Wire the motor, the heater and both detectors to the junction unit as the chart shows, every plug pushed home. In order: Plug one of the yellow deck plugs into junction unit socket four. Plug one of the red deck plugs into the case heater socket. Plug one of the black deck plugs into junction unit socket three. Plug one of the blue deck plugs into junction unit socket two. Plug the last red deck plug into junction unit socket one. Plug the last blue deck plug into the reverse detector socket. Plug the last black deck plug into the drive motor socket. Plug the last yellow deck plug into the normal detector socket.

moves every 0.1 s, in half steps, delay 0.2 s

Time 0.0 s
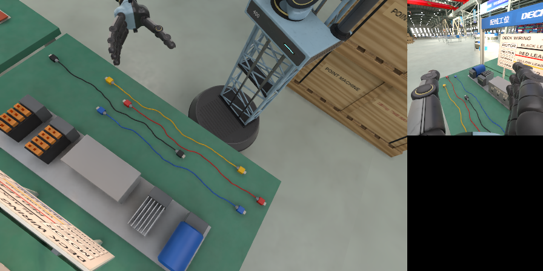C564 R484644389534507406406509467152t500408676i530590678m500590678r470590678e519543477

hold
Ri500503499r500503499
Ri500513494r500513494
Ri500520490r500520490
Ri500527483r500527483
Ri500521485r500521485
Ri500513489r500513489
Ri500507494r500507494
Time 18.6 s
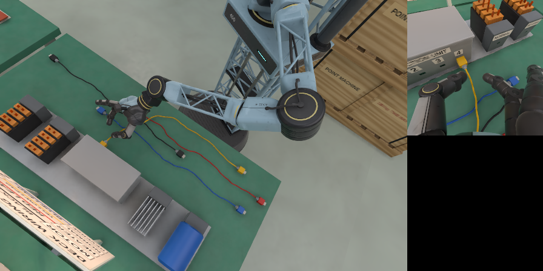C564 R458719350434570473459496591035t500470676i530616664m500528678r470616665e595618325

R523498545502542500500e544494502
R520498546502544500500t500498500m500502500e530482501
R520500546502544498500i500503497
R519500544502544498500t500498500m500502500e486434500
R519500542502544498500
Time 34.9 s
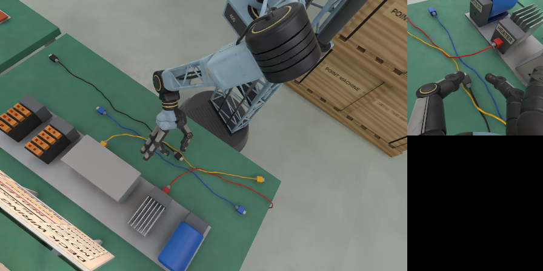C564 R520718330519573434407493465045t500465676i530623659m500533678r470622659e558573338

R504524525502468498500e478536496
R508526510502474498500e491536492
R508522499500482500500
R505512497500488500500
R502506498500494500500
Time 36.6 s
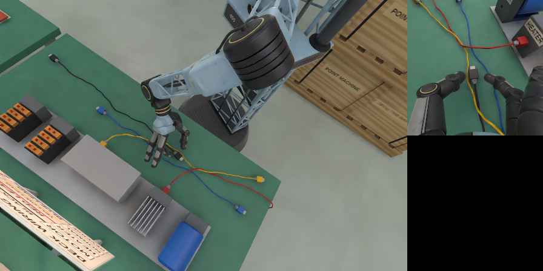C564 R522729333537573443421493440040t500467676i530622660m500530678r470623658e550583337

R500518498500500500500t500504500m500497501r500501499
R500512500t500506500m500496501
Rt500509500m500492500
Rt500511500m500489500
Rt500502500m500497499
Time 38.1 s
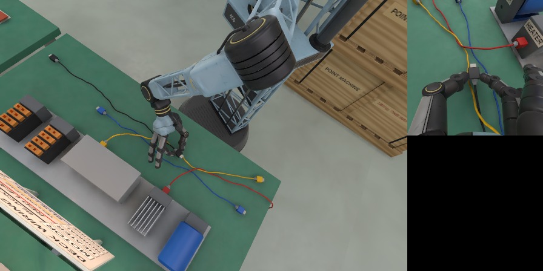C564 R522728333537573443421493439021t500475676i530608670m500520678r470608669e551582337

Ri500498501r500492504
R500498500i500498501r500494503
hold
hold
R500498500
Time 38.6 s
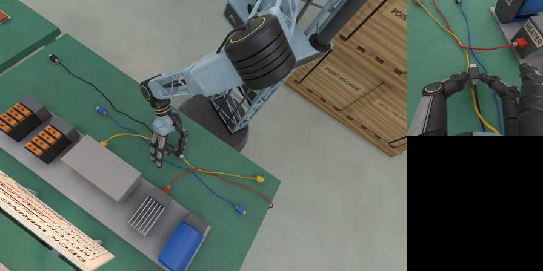C564 R522727333537573443421493439021t500475676i530602674m500520678r470597675e551582337

Ri500498501r500499500
hold
R500500500
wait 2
R500488500500506500500
R498476502500512500500
R484462507500520500500e505462509
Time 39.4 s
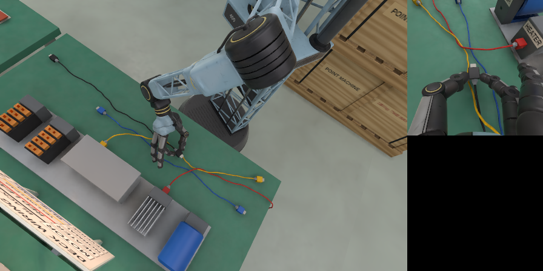C564 R522727333537573443421493439021t500475676i530599675m500520678r470594676e551581337

R471460513500528500500e498460514
R457462513500534500500e491462517
R453472516500536500500e485470518
R448480517502538500500t500512496i500499500m500482493e487474516
R448486517502540500500t500515495m500479492e487480514
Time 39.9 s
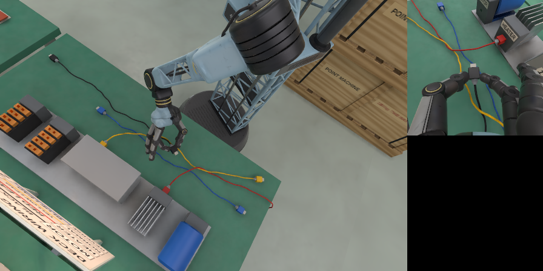C564 R515718335524573436409494459021t500475676i530599675m500520678r470594676e551573340

R449490515500540500500t500517494i500499500m500476490e488482512
R447492515500540500500t500519493i500498501m500473488e488486512
R446498517500538500500t500520492i500497501m500470486
R446500517502538502500t500521491m500469485
R446506517502540502500
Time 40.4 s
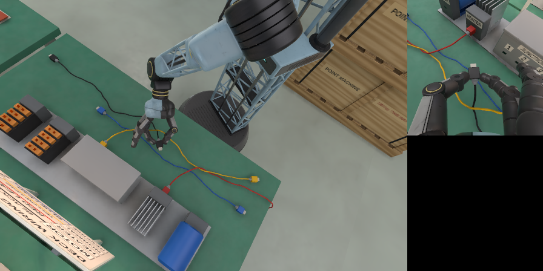C564 R501715339502574432401495491020t500476676i530597676m500519678r470594676e547568344

R447508515502540500500
R447514515500540500500
R447516513500538502500
R449520512502540502500
R448520507502540500500
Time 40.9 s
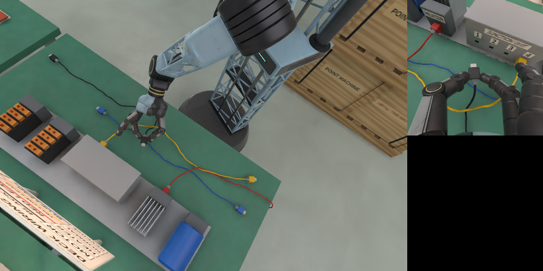C564 R487718343480574436403495525020t500476675i530595676m500519677r470594676e544567346

R445524499502540500500
R443526492502538502500
R453524480502534502500
R464520473500528500500
R478514474500520500500
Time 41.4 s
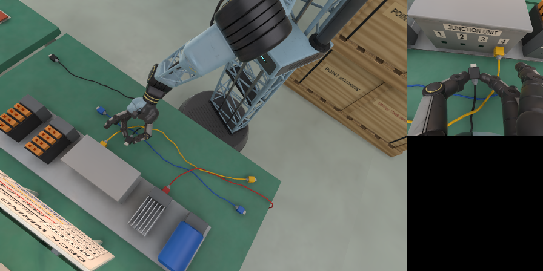C564 R473723343460574446417495555020t500476675i530595676m500519677r470594676e543571345

R485508481502514502500
R494504489
R497502493t500518493m500472487
R498502500500502500500t500513496i500498501m500479492r500499501
Rt500509497m500485495r500498501
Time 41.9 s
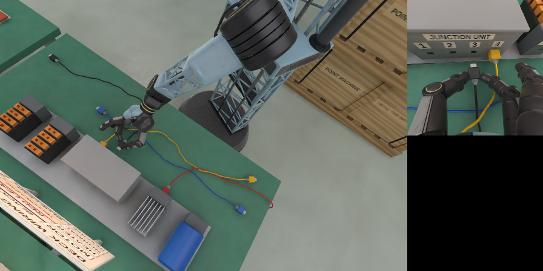C564 R468726338453574452425494566020t500476675i530595676m500519677r470594676e547573342

Ri500499500r500499501
hold
Ri500501500r500501500
hold
hold
R491498492500498500500
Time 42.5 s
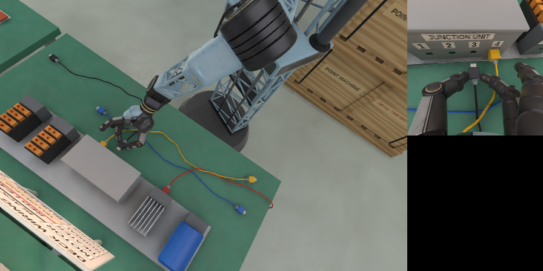C564 R468726338452574453425495566021t500476676i530594677m500520678r470594677e547573342

R484496485
R477494478500496498500
R479496480500496498500
R483496483t500511497m500483494
R490498486t500510497i500500499m500485494
R492498486
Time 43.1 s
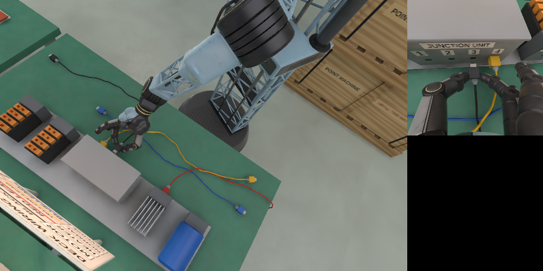C564 R464726334454574452424495564021t500476676i530594677m500520678r470594677e545572344

R492500488
R492500488
R493500491
Rt500511496i500501500m500484494
Rt500513495m500480492r500500499
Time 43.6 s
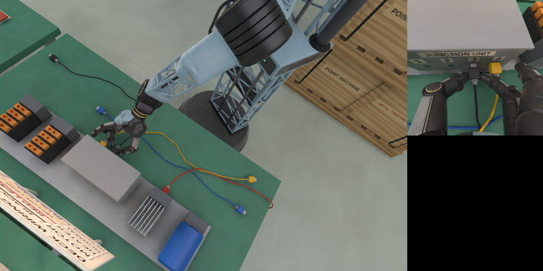C564 R462726331454575452423495564021t500476676i530594676m500519678r470594677e544572344

Rt500515495m500477491
Rt500517494m500474489
Rt500519493m500472487r500501500
R498500498t500521492m500469486
R503498505500500500500
R507500509
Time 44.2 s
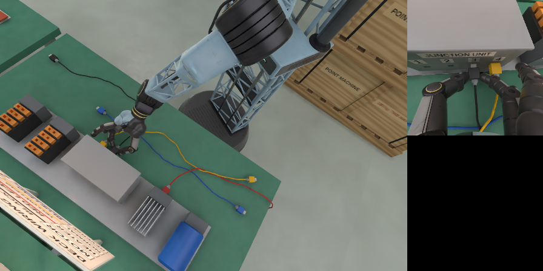C564 R462725331455575452423495564020t500476676i530595676m500519677r470595676e544572344

R507504509t500518493i500499501m500472488r500499500
R501504504t500513496i500498501m500480493r500498501
R498502498t500509497m500485495
R497500495i500499500
R497500493r500501500
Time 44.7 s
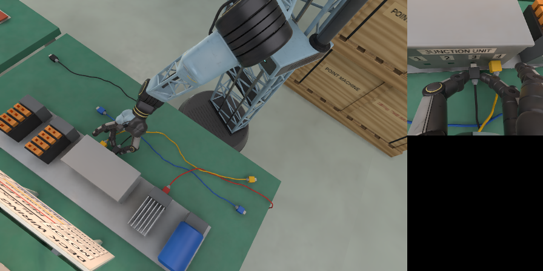C564 R463726332455575452423495564020t500476676i530594677m500520678r470594677e544572344

R495500493i500501500
R495500493
R495500495
hold
Rt500512496m500481493
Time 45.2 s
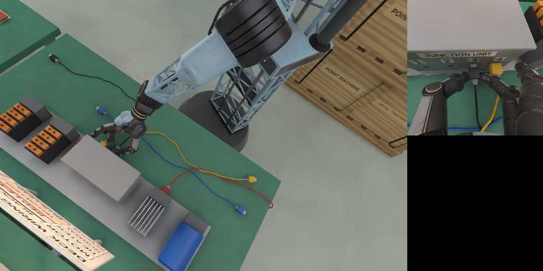C564 R462726330455575452423495564021t500476676i530594677m500520678r470594677e544573344

R498500498t500514495i500500499m500478491
Rt500516494m500475489
Rt500519493m500471487r500500499
R495500493t500521492i500501500m500469485
R490502486
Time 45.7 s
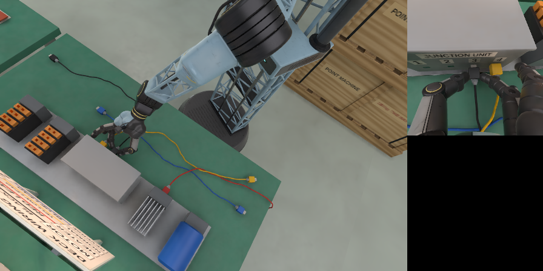C564 R462726330455575452423495564020t500476676i530594676m500519678r470594677e544573344

R489502482
R487504482
R487502482
R489504484
R489502484
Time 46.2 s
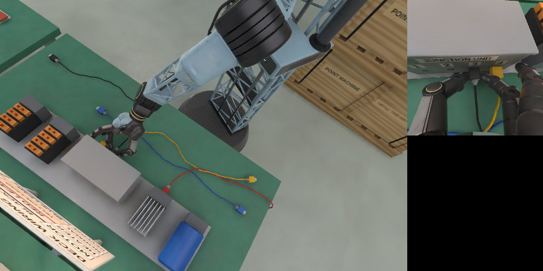C564 R461726328455575452423495564019t500477675i530595676m500519677r470594676e544573344

R490502486
R493500491
R498500498
R500498502
R501498504
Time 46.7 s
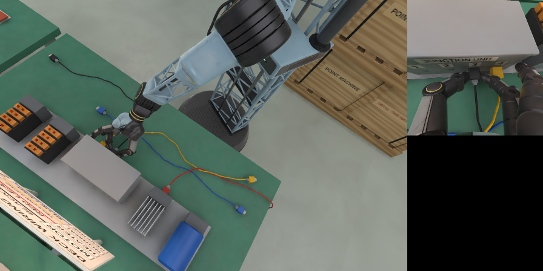C564 R461726328455575452423495564020t500477675i530595676m500519677r470594676e544573344

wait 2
R502498500t500516494m500476490
R502498498t500505498m500492497
Rt500499500m500499500
Rm500500499
R508490510500496500500t500499500m500500499
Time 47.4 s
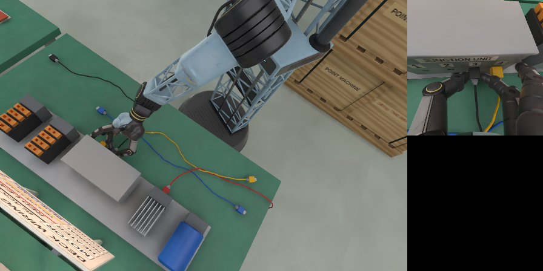C564 R461726328455575452423495564021t500476676i530595676m500520678r470594676e544573343

R517478519500490500500m500499500
R537464531500484502500t500498500i500502499m500500499r500502499
R556456530498478502500i500506497m500502500r500506498
R579462512498472502500t500495500i500516491m500505500r500515492
R592472485498468500500t500498500i500520488m500503501r500517490
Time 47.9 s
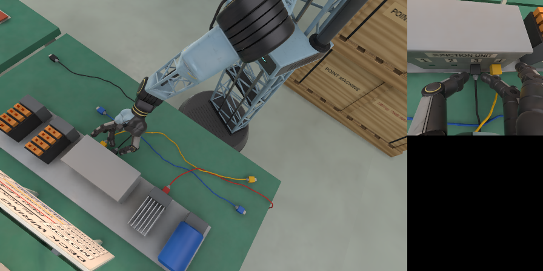C564 R463723331456575450421495561024t500475676i530595676m500522678r470594676e545569345

R600486464498466500500t500497500i500519487m500504500r500516490
R599492454498464500500i500514490r500513491
R600494452496464501500t500498500i500509493m500503500r500510493
R600494452496464501500t500498500i500505496r500508494
R598494452498464500500
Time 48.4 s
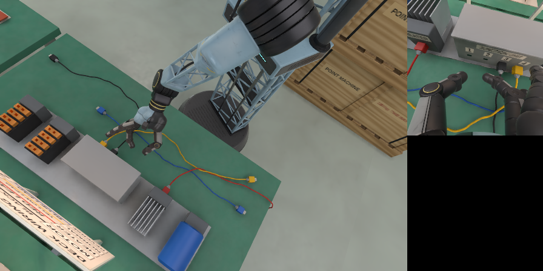C564 R487716328471573439407494537033t500471676i530619661m500527678r470616663e553563343

R598494450498464500500t500498500m500502500
R598496452498464500500i500501499
R598498452496464499500t500498500m500502500r500501499
R596498450496464499500t500499500e543502487
R596500450496464499500t500499500
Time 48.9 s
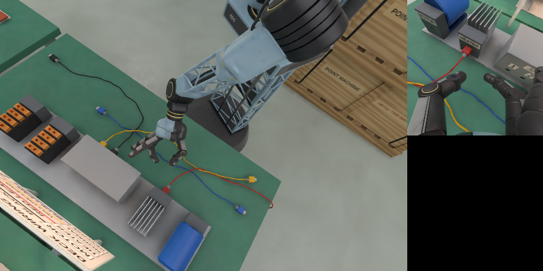C564 R512715316490572431401493507038t500468676i530624657m500530678r470624658e564561340

R598502450498464500500
R598504452496464499500t500499500m500501500
R596504452496464499500t500499500
R596506450496464499500t500498500m500502500e541508489
R596506450498464498500m500501500e544508489
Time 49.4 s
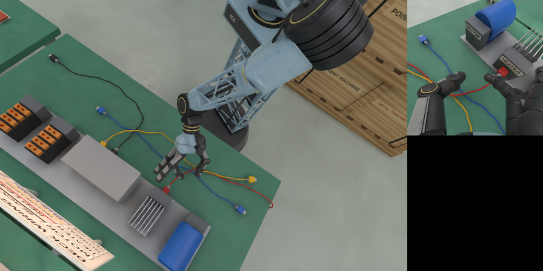C564 R538715304511570430403492476041t500467676i530625657m500531678r470623658e575561338

R598508450498464498500m500501500e542512489
R598508450496464499500m500501500e538512490
R598508450496464499500t500499500e538514490
R598512450498464500500m500501500e540514491
R592514451498466500500e541520489
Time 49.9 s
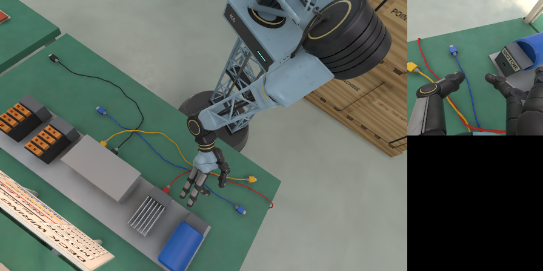C564 R563716291533568435415491448044t500465676i530625657m500532678r470623658e586563335

R580520457498474500500e535526488
R567526465498482498500e526528488
R543526477498490498500e514528490
R522522488498494500500e510524492
R509514495
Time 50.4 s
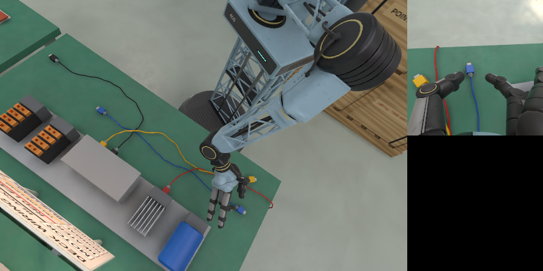C564 R584720281548567444430490429045t500465676i530625657m500533678r470623658e595569332

R505508497500498500500
hold
hold
hold
hold
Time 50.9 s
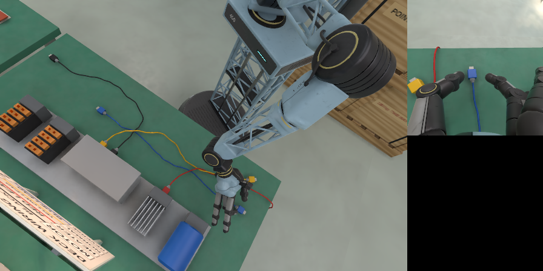C564 R588725278551567446433490426046t500465676i530625657m500533678r470623658e596572331

R505514497504502501500t500501500m500499500
R512528492508502503500t500502500
R514538488510502504500t500503499m500497499r500501499
R512540490508500503500t500508498i500495504m500489497r500499501
R505536495t500502500i500501500m500498500r500502498
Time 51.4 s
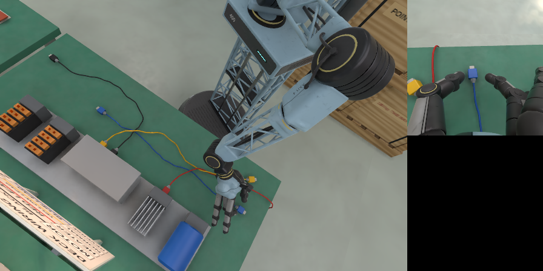C564 R590728277549569447433492426044t500466676i530625657m500533678r470623658e597574331

R503530496t500503500i500500501m500496500r500501499e510530492
R502520498t500509498i500495504m500488497r500498501e507518495
R502512500t500501501i500500499m500500501r500502498e507510497
Rt500503501i500502498m500500502
Rt500501500i500506495m500498500
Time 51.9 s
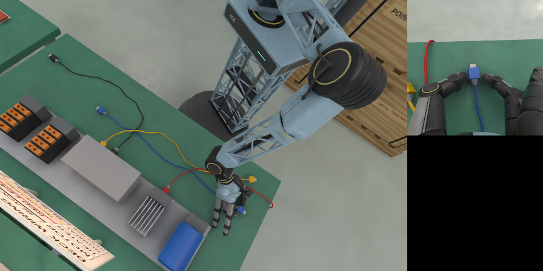C564 R591735276549571449433494426025t500473674i530620662m500521676r470619662e599580329

Rt500510497i500502498m500482494r500501499
R498502500t500518494i500496503m500471488r500496503
R498490500t500519493i500492507m500474489r500493506
R496474501t500520493i500492506r500493505
R498460502t500518494i500492506m500478491r500495504
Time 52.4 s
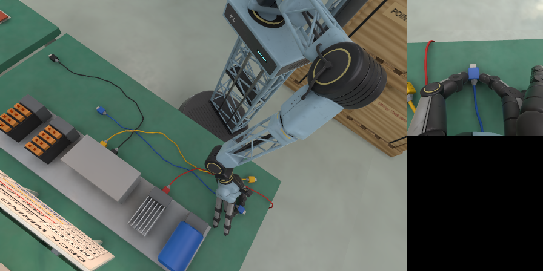C564 R591735276549571449433494426020t500475675i530619662m500518676r470616664e599581329

R497460504t500512496i500492505m500486495r500495503
R498472502t500508498i500492505m500491497r500494504
R498484500i500492505
R500494502500500500500i500492504m500490497r500495503
R500498502r500498501
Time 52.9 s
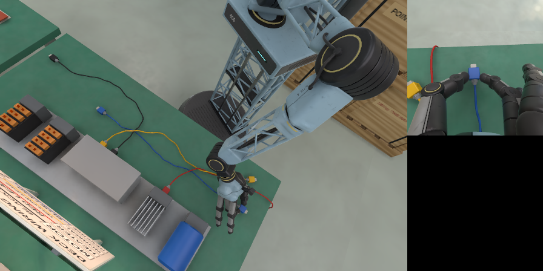C564 R591728276548571449433493426021t500475675i530606671m500520676r470607671e599573331

hold
Ri500496502r500498501
Ri500495502m500489496
hold
Rr500498501
hold
